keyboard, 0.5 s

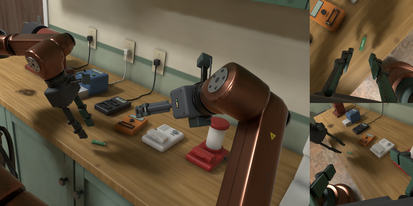R 64 313 614, -33 56 76, 92 -1 40, 138. L -175 496 786, 39 90 17, -18 25 -95, 46. Camera 1468, 5 44 90, 99 -11 0

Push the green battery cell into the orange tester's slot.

L> d9 f7 w3 k3 j6 x7
